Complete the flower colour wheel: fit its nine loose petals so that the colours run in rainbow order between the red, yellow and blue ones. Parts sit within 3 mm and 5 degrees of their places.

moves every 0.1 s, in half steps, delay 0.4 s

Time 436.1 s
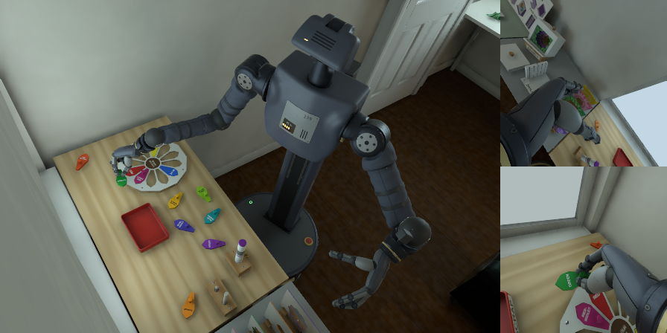C552 R409807471484592465404493526006t515535625i523553626m507558625r490541563l479540557e502782530 L579718337412546511494465593096t515512623i521394624m504394625r487393622l472396602e656752390

R526498528498460499500
R526498531499462497500t501504499m499497499
R526498531497462496500
R526498528497460496500e474426568
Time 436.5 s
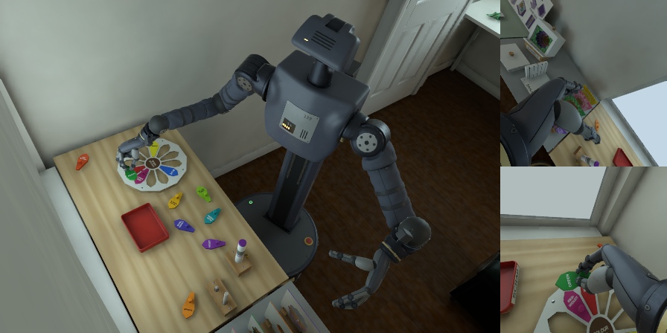C552 R416806477495592462400493497006t515535625i523553626m507558625r490541563l479540557e503775548 L579718337412545511494465593096t515512623i521394624m504394625r487393622l472396602e656752390

R526498528498460499500e471422560
R528500527498460499500e474428547
R527502529499462497500e480442532
R526500528499462497500e487462520
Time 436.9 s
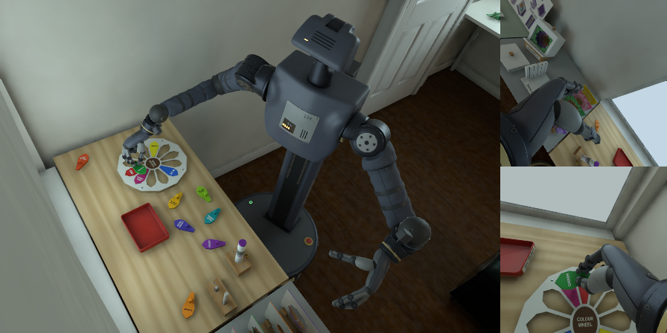C552 R422805484509592461407494465006t516535625i523553626m506558625r490541563l479540557e498759568 L579718337412545511494465593096t515512623i521394624m504394625r487393622l472396602e656752390

R527500526499460497500
R527502526499460497500
R527502526499460497500
R528502527499460497500
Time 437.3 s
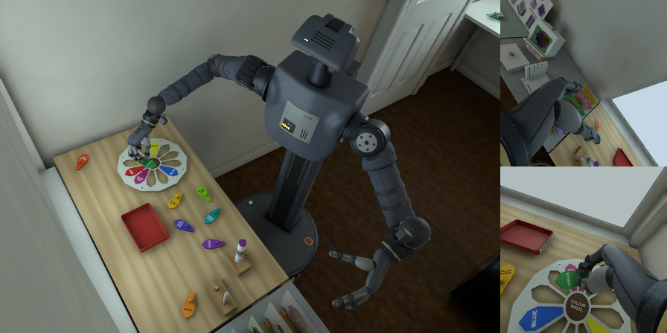C552 R428806489519592465418495443006t516535625i524554626m506558625r490541563l479540557e495748574 L579718337412546511494465593096t515512623i521394624m504394625r487393622l472396602e656752390

R529504525499460497500
R527506526500460500500
R527508526500460500500
R527508526501460498500
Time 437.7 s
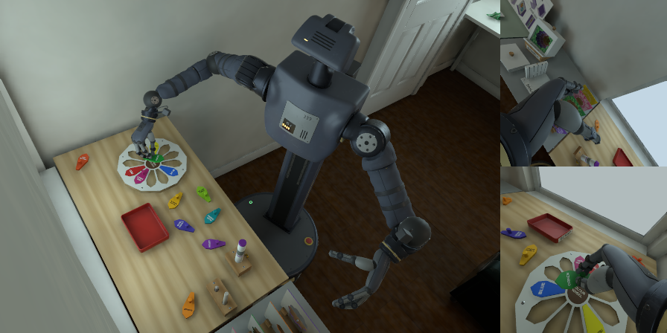C552 R434806495530591471438496421006t516535625i524554626m506558625r490541563l479540557e494746576 L579718337412546511494465593096t515512623i521394624m504394625r487393622l472396602e656752390

R527510526501462498500
R528512524501462498500
R524518523501468498500t499504499i500498499
R518522517501476498500
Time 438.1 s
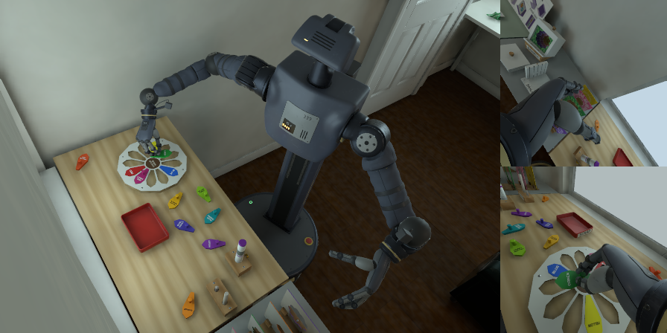C552 R440807501538591481464496407006t516535625i524554626m506558625r490541563l479540557e493746575 L579718337412546511494465593096t515512623i521394624m504394625r487393622l472396602e656752390

R510528510501484498500
R504528505501490498500e487500490
R501522503e492502493
R500514500e500504496
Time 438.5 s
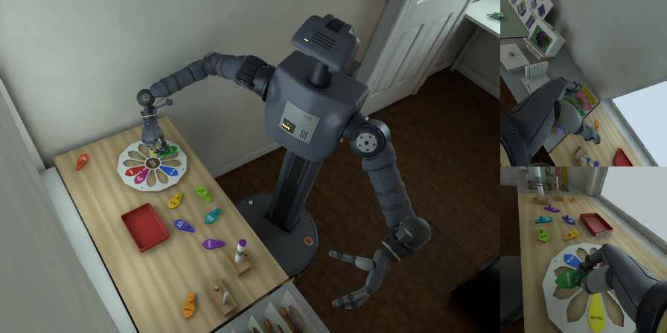C552 R446811507542590493490496401006t515535625i524553625m506558625r490541563l479540557e490746573 L579718337412546511494465593096t515512623i521394624m504394625r487393622l472396602e656752390

R503508499
hold
hold
hold
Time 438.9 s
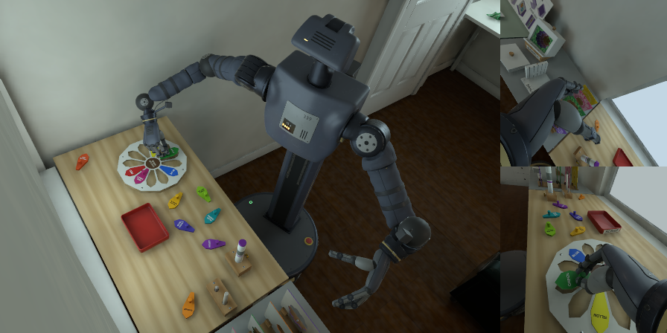C552 R447816508543590495495497400006t515535625i524553625m506558625r490541563l479540557e488747571 L579718337412546511494465593096t515512623i521394624m504394625r487393622l472396602e656752390

R502500501501496507500
R505502503501492514500
R507508504503492515500
R505512503502492513500
R501512498502494508500
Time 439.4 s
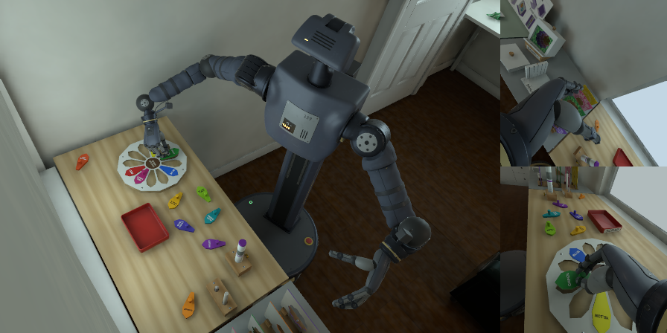C552 R447816508543590495495497400006t515535625i524553625m506558625r490541563l479540557e488747571 L579718337412546511494465593096t515512623i521394624m504394625r487393622l472396602e656752390

R497510496500498504500
R497508498496500507500
R500506500492500510500
R503504502491500511500
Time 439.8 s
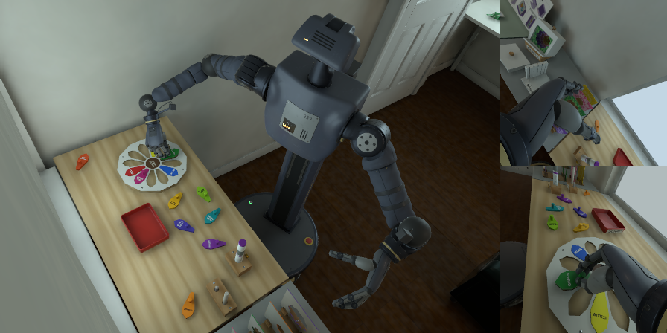C552 R448818509534594498501498400006t515535625i524553625m506558625r490541563l479540557e490747573 L579718337412545511494465593096t515512623i521394624m504394625r487393622l472396602e656752390

R503504504492500510500
R501504503
R500502500499500502500
hold
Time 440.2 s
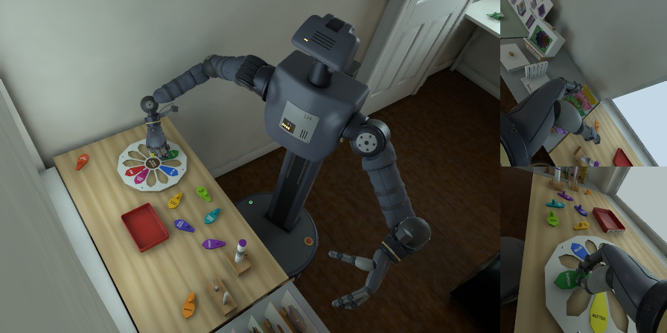C552 R447820508529596497502496400006t515535625i524553625m506558625r490541563l479540557e492748573 L579718337412546511494465593096t515512623i521394624m504394625r487393622l472396602e656752390

hold
Rt500502500i500499500m500499500
Rt500499500i500499500m500499500
Rt500498500i500502500m500502500
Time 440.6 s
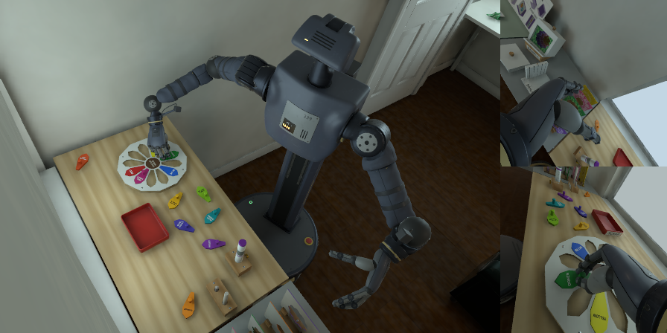C552 R448821508525597493502493400005t515535625i524553625m506558625r490541563l479540557e495749574 L579718337412546511494465593096t515512623i521394624m504394625r487393622l472396602e656752390

Rt500497500i500503500m500503500
Rt500496500i500505500m500505500
Rt500494500i500512500m500507500r500500501l500500501
Rt500496500i500509500m500505500r500500502l500500502
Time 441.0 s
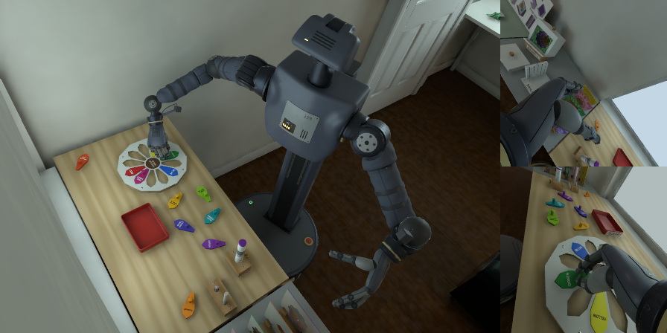C552 R448821508525597493502493400006t515534625i524554626m506558626r490541563l479540557e495749574 L579718337412546511494465593096t515512623i521394624m504394625r487393622l472396602e656752390

hold
R500500500
Rr500499501l500500501
R500498500
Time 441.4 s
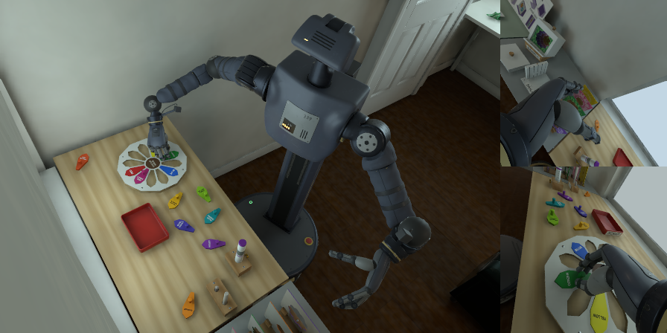C552 R447821508525597493502493400016t515530625i524559626m506563626r490541563l479540557e495749574 L579718337412546511494465593096t515512623i521394624m504394625r487393622l472396602e656752390

R500492500
R500484500
R500474500
R505466496499500502500
R513462489500500504500
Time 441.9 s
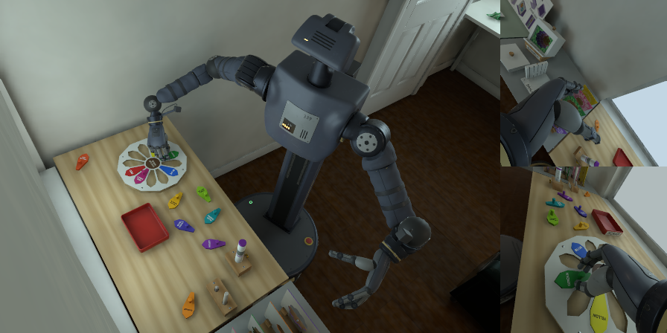C552 R447820508525597493502493400023t515528625i524565626m506565626r490540566l478539559e495749574 L579718337412546511494465593096t515512623i521394624m504394625r487393622l472396602e656752390

R524462477501500507500
R539466462499500513500e523484520
R557476447497498517500t500499500i499501500m500501500e531490519
R570486436497498521500
